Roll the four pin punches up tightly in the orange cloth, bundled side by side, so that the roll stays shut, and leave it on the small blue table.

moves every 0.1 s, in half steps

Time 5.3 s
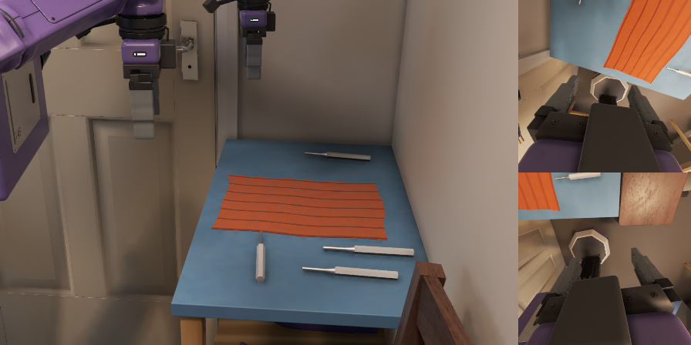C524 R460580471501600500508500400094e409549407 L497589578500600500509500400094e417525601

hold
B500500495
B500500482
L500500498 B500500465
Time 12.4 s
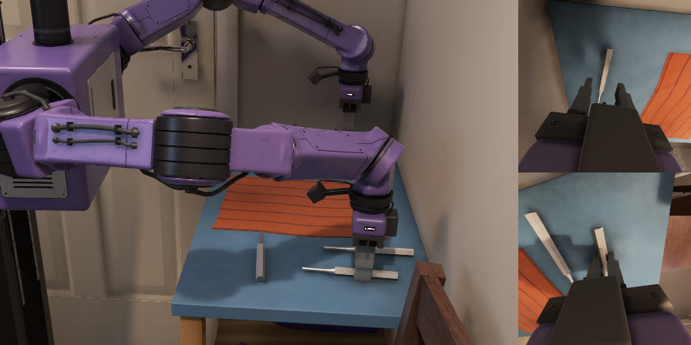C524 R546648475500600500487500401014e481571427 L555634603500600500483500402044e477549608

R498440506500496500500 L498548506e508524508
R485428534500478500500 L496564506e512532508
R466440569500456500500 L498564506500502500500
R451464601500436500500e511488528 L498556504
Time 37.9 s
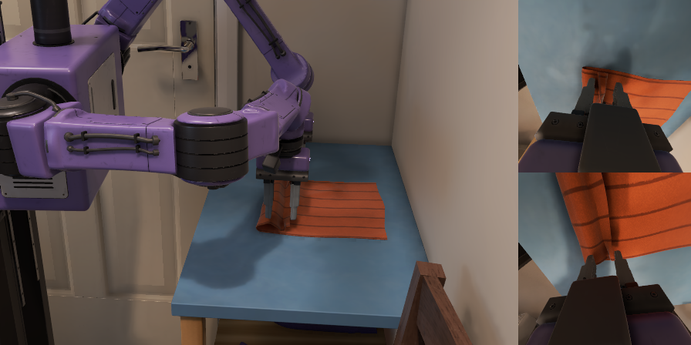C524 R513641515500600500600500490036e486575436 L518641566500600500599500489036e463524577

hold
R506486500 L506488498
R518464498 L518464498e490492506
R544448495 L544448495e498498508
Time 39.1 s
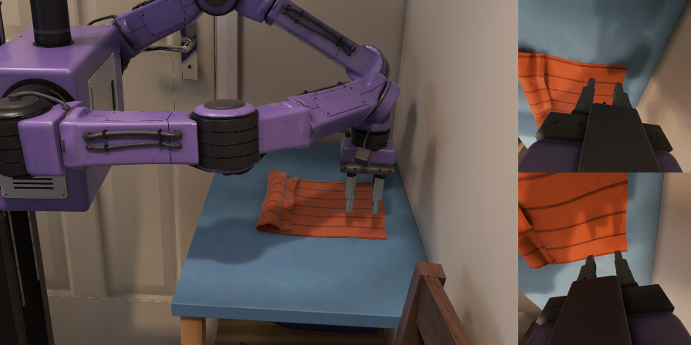C524 R550636511499600500600501490036e490578454 L555636562499600500599501490036e481547576

R572564492 L572562492
R536570495 L536570495
R514562498 L514562498
R496544500 L496544498
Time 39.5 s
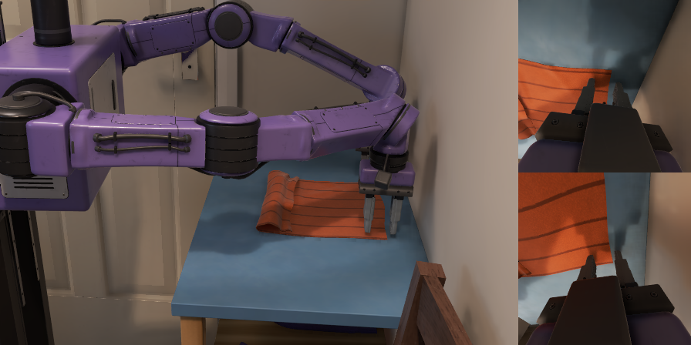C524 R560646510499600500600500490036e490584465 L565646562499600500599501490036e487563575

R478526503 L478524501
R470512503 L470512503
hold
hold
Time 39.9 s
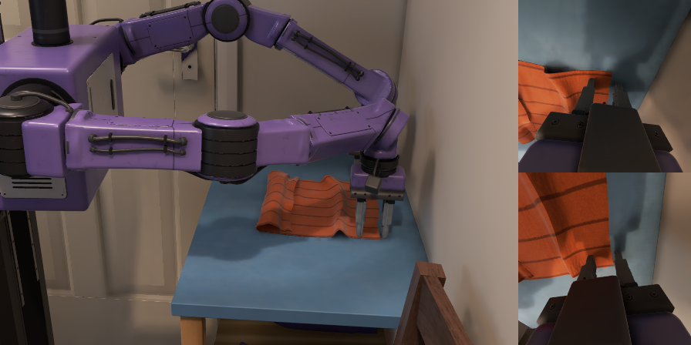C524 R556648511501600500600499490036e490584460 L561648562500600500599500489035e486559575

hold
hold
hold
R498508500500500500464 L498506502500500500465
hold
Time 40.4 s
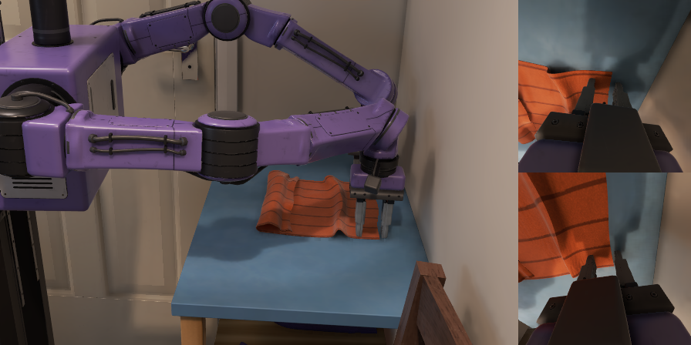C524 R556648511500600500600500490032e490584460 L561648562500600500599500489025e486559575

R496508500 L498506502
L498506500
hold
hold
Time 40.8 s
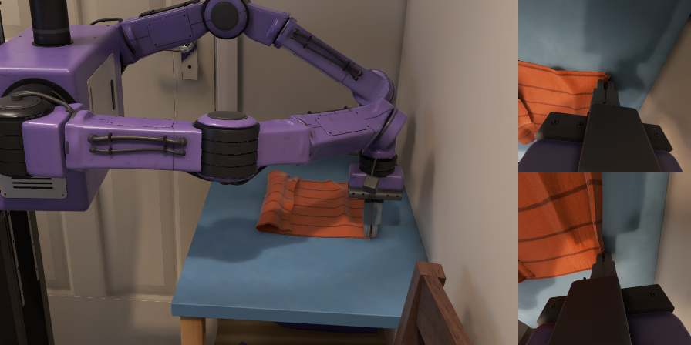C524 R555648511501600500600499490003e490584459 L560648562500600500599500489006e486558575

R500508500
hold
hold
R494472500 L494472502
R488434500e499474478 L488434502
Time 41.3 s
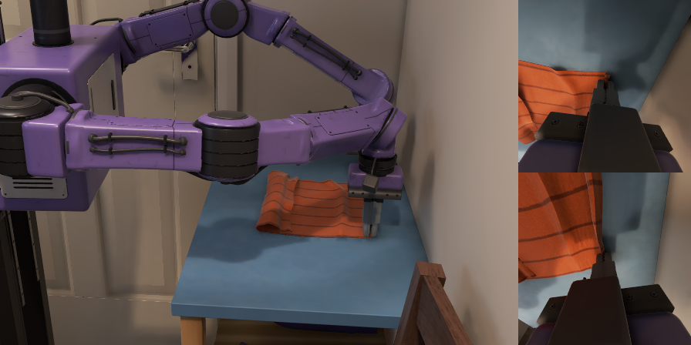C524 R555647511500600500600500490003e490583459 L560647562500600500599500489006e485557575

R474396501 L476396503
R458376503 L458376503
R442374506 L440374506
R428380508 L426380508
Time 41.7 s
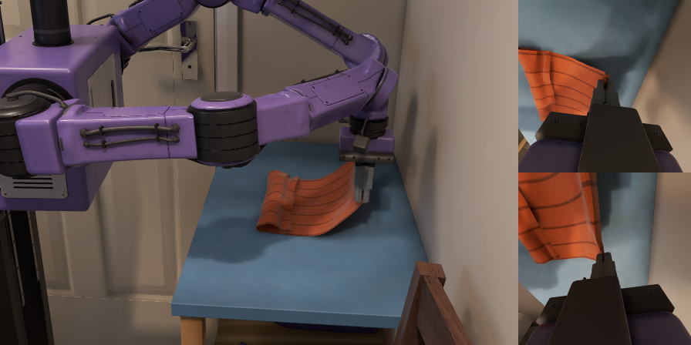C524 R548628512501600500599499490003e489575453 L554628563501600500599499489006e478543576

R412392508e483434448 L412392510
R398404509e481440449 L400404511e408400518
R386420509e477444449 L386418511e401408521
R376434511e475446453 L376434513e393416521
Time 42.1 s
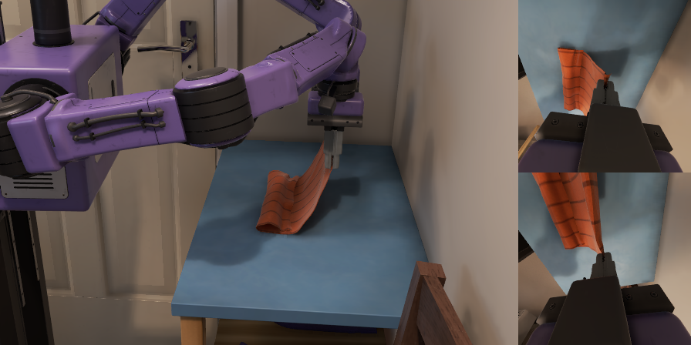C524 R533613513501600500599499490003e486564444 L538613564501600499599499489006e464526578

R368454512e475452455 L368454516e388424519
R362470512e475460459 L362472516e386436517
R360492512e479470465 L360492514e390446517
R360512514e481478472 L360512516502498504500e403460545
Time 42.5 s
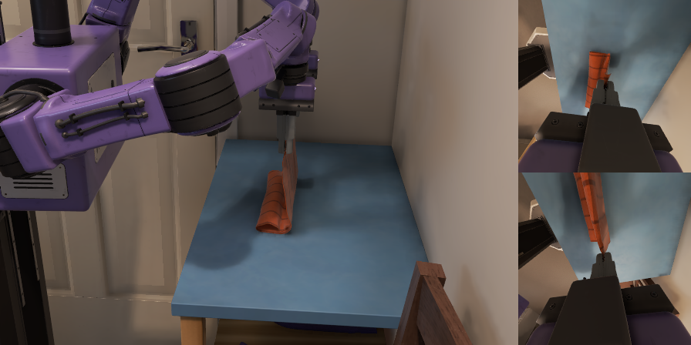C524 R511608515501600500599499490003e482557437 L516608566501600499599499489006e446514581

R366534514e489490478 L364534516e431484610
R374552511e496500486 L372552515e460510659
R384572513e502514494 L386570513e480526653
R394588511e510524502 L398586511500502500500e493526606
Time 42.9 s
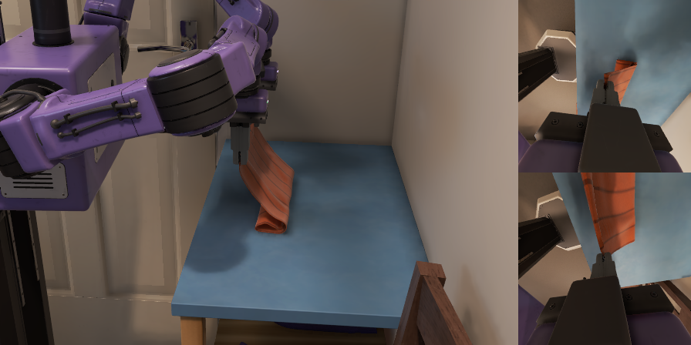C524 R491616518501600500600499490003e481556434 L496617569500600500600500490006e437513600

R408604507e516536510 L412602506e511518546
R424612504e520546513 L426610504e530510503
R446608501e520552515 L446606503500500500500e545508477
R466598503e518552514 L466596503e555510467
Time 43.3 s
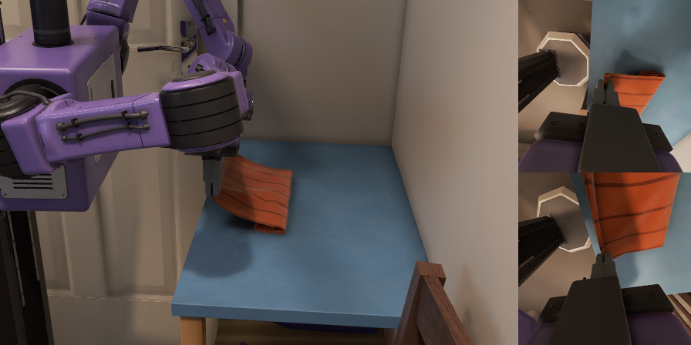C524 R480631518501600500600499490003e483563436 L486632569500600500599500490006e440516605

R482588502e514548512 L484584502
R492578500e512548508 L494574502
R498556500 L498552500
hold
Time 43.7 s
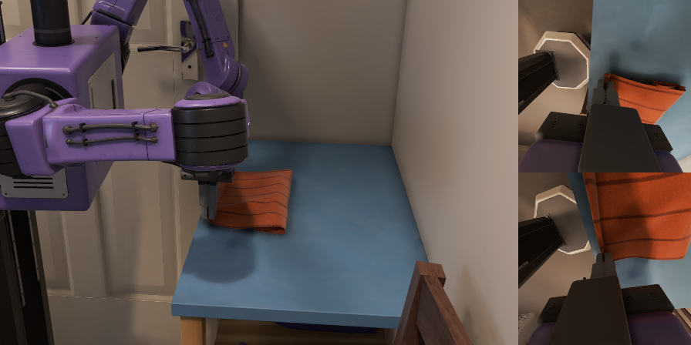C524 R478645519500600500600500490003e485570437 L484645570500600500599500490006e450518599

hold
hold
hold
hold
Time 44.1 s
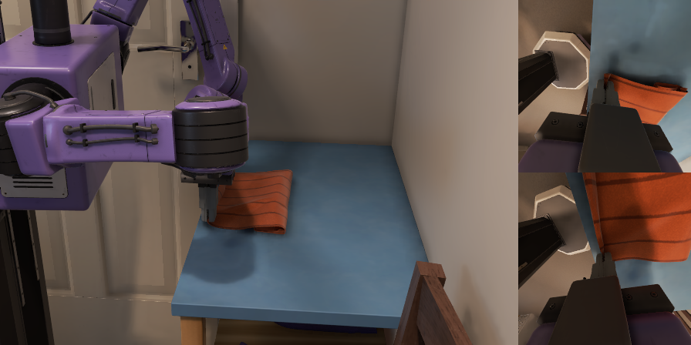C524 R478645519500600500600500490003e486571437 L483646570500600500599500490006e451518598

R500502498498500500533 L502500500500500500530
hold
R500500500 L500500500
hold
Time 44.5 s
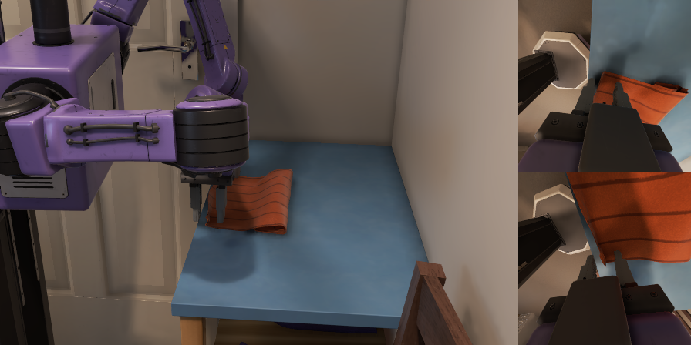C524 R478646519500600500600500490036e486571438 L484646570500600500599500490036e451518598

R502496500 L500498500
R506478498 L506478500
R514456498 L514456500
R542442493500500496500 L542440499500500496500
